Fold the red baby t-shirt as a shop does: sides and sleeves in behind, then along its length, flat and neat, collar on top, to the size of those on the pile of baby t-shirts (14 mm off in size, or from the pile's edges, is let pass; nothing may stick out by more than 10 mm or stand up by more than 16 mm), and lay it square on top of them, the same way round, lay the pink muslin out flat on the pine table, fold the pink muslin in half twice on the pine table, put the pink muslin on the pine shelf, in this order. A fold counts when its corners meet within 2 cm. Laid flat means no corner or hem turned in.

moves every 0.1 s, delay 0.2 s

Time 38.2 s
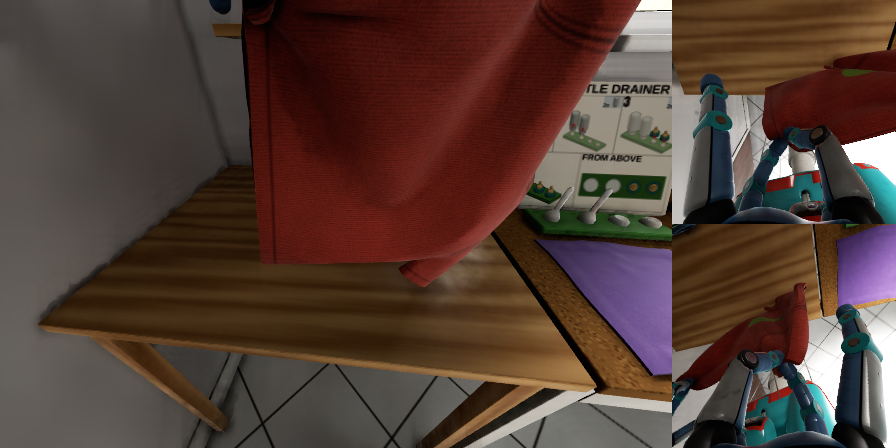C537 R543475303500600501541501409000t500491622i575500622m500501617r425500622e612436296 L491491296500600501578500563000t500508621i583500619m500496618r425500622e420445282 E489537

R504498470500512500500e506489489 L504498493500512500500
R503498476499509499500 L503498494500510500500
R502498484499507500500 L502498495500507500500
R501498492500504500500
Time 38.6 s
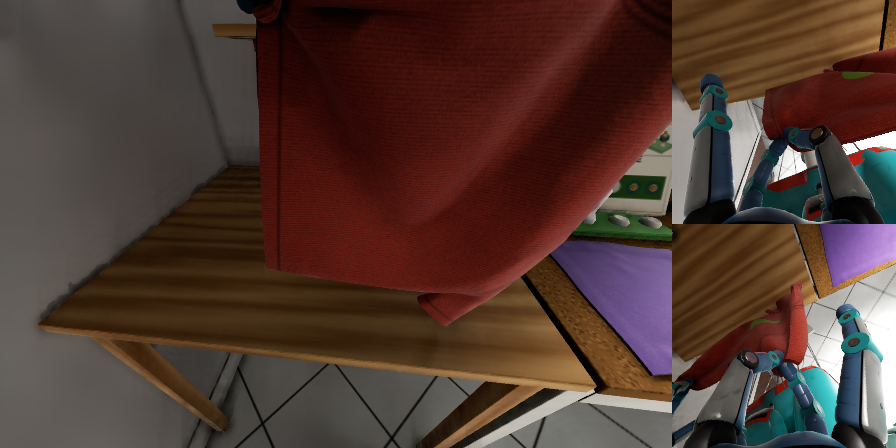C537 R545475290500600501523501403000t500491622i575500622m500501617r425500622e616433292 L493491293500600500589500546000t500508621i583500619m500496618r425500622e422445282 E489537

hold
hold
hold
hold
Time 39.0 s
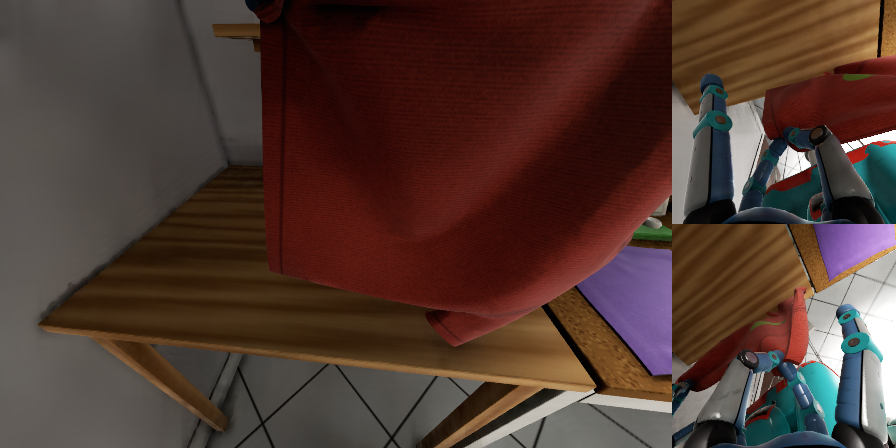C537 R545475287500600500518500402000t500491622i575500622m500501617r425500622e617431290 L493491292500600500591500542000t500508621i583500619m500496618r425500622e422445282 E489537

hold
hold
hold
hold
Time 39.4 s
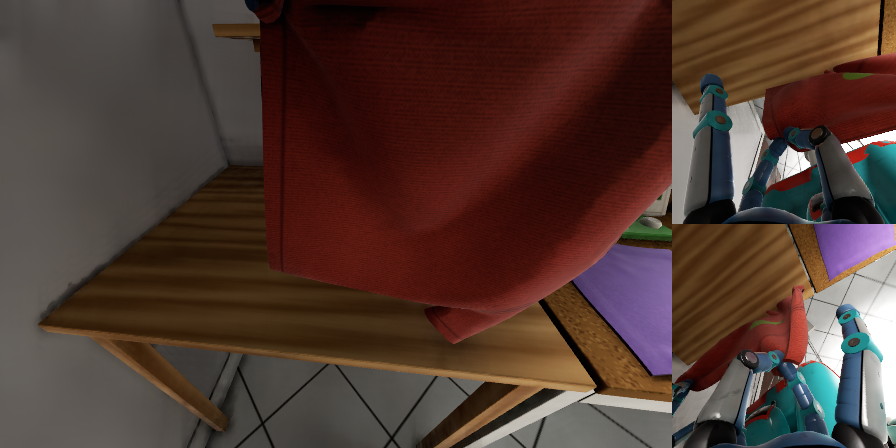C537 R545475288500600500518500402000t500491622i575500622m500501617r425500622e617431290 L493491292500600500591500542000t500508621i583500619m500496618r425500622e422445282 E489537

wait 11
B499500498
B493500488
R500498498 B484500470
B477500455
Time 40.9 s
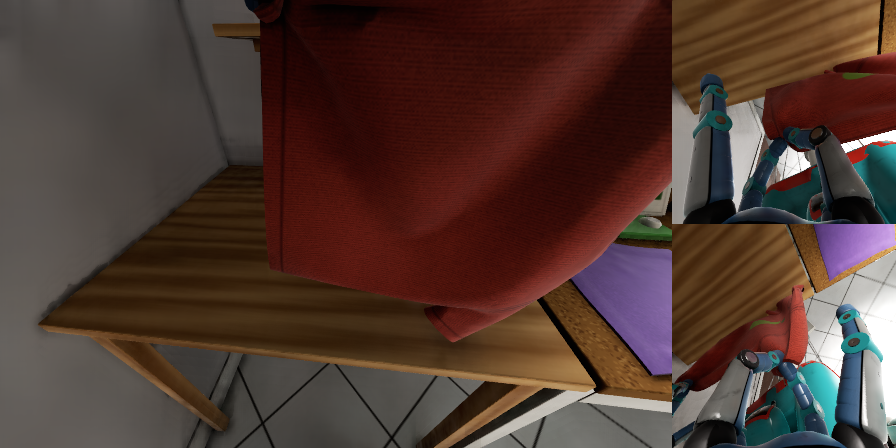C537 R545475288500600500518500402000t500491622i575500622m500501617r425500622e617431291 L493491292500600500591500542000t500508621i583500619m500496618r425500622e422445282 E489537

L502497495 B475499450
Rm500476479 B478497454
R500500503 B487496465
hold
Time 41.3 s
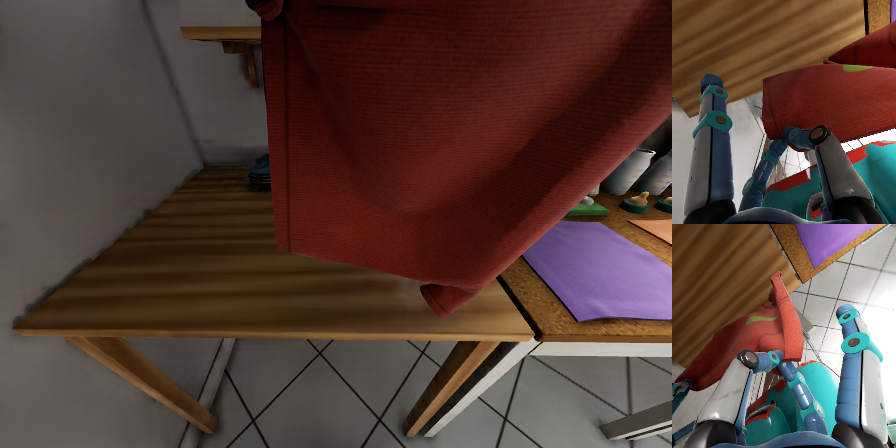C537 R545474287500600501518501402000t500491622i575500622m500501617r425500622e615431294 L493490292500600501591500542000t500508621i583500619m500496618r425500622e421445283 E489537

hold
R498498500
hold
hold
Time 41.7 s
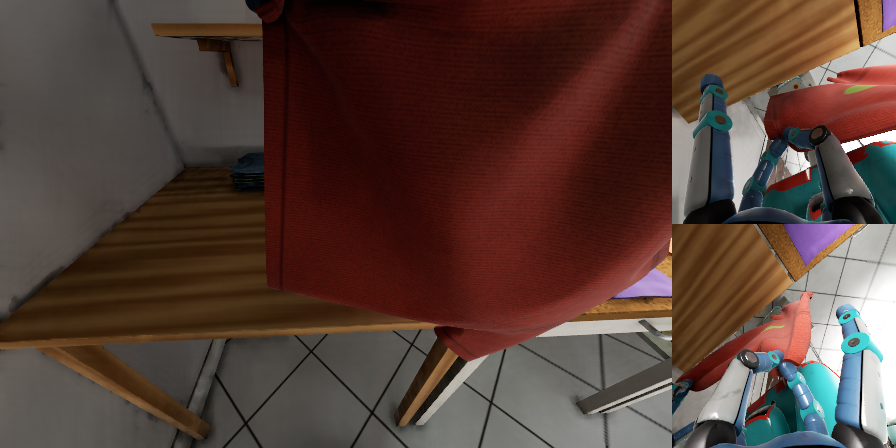C537 R545475288500600500518500402000t500491622i575500622m500501617r425500622e617431290 L493491292500600500591500542000t500508621i583500619m500496618r425500622e422445282 E489537

hold
R500499500
hold
hold
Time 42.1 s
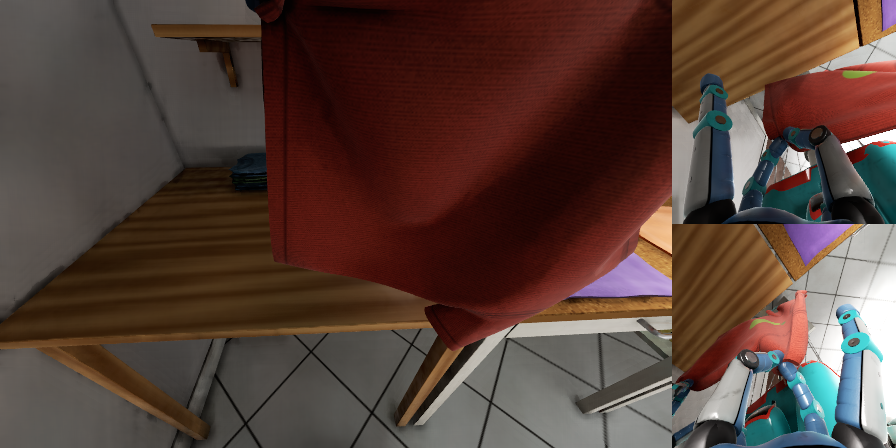C537 R545474288500600500518500402000t500491622i575500622m500501617r425500622e617431290 L493491292500600500591500542000t500508621i583500619m500496618r425500622e422445282 E489537

B500500500
hold
R500499500 L500499500
hold
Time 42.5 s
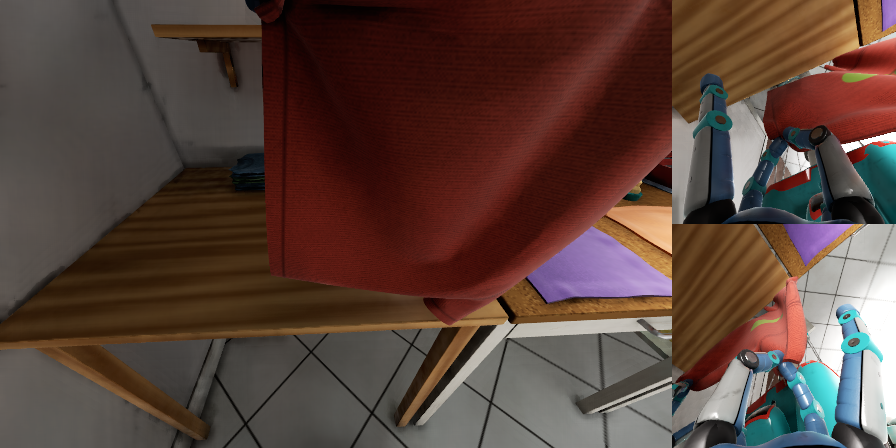C537 R545474287500600500518500402000t500491622i575500622m500501617r425500622e617431291 L493491292500600500591500542000t500508621i583500619m500496618r425500622e422445282 E489537

hold
hold
hold
hold
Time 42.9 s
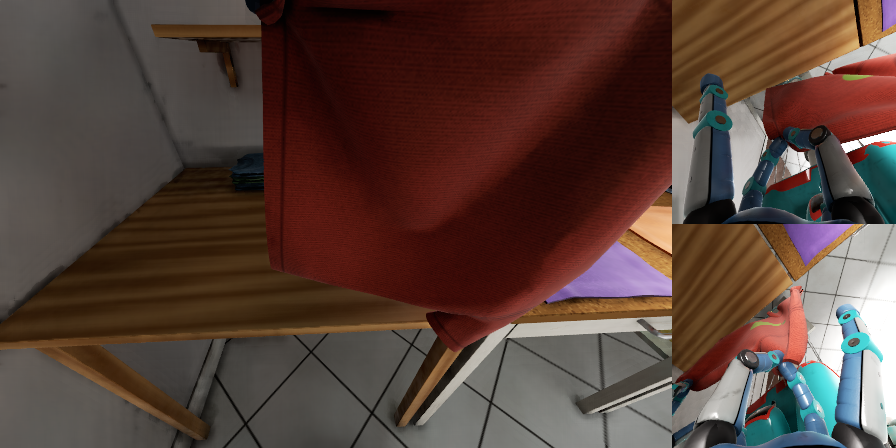C537 R545475288500600500518500402000t500491622i575500622m500501617r425500622e617431291 L493491292500600500591500542000t500508621i583500619m500496618r425500622e422445282 E489537

hold
hold
hold
hold
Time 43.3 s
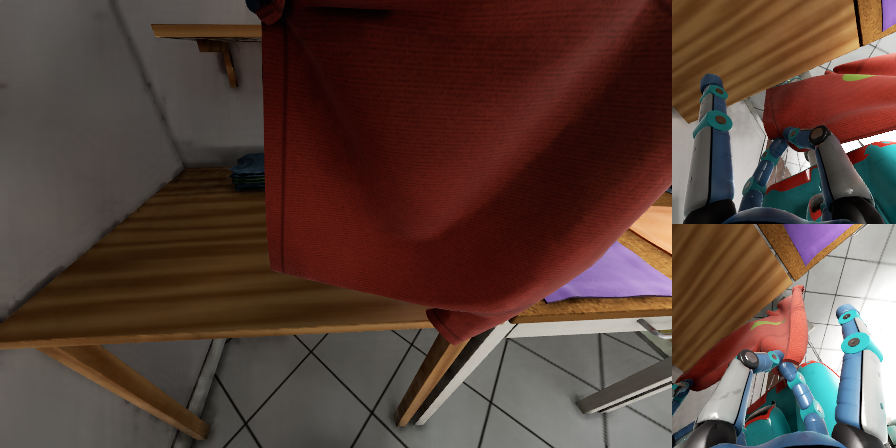C537 R545475288500600500518500402000t500491622i575500622m500501617r425500622e617431291 L493491292500600500591500542000t500508621i583500619m500496618r425500622e422445282 E489537

hold
hold
hold
hold
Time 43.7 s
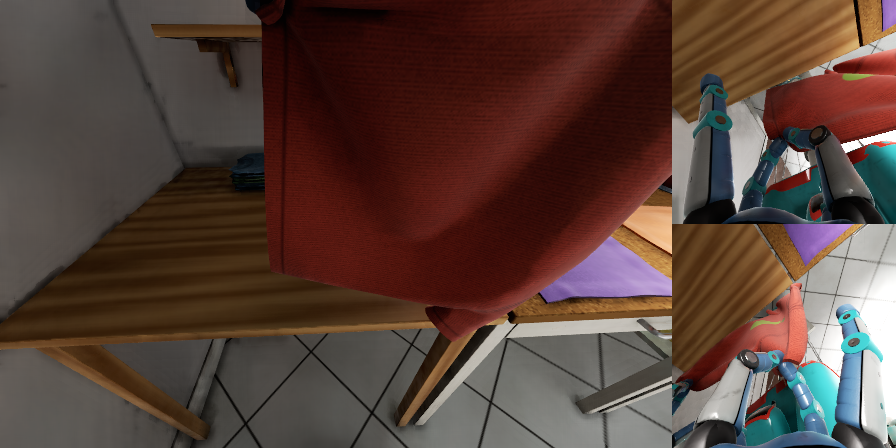C537 R545475288500600500518500402000t500491622i575500622m500501617r425500622e617431291 L493491292500600500591500542000t500508621i583500619m500496618r425500622e422445282 E489537

hold
hold
hold
hold
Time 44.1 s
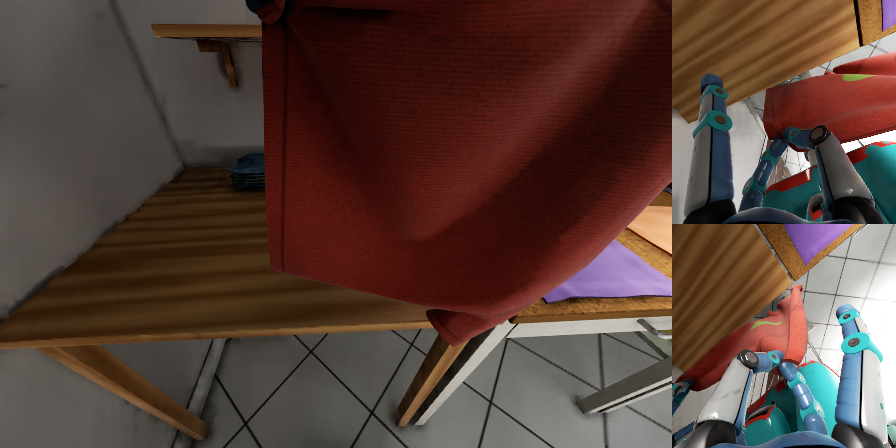C537 R545475288500600500518500402000t500491622i575500622m500501617r425500622e617431291 L493491292500600500591500542000t500508621i583500619m500496618r425500622e422445282 E489537

hold
hold
hold
hold
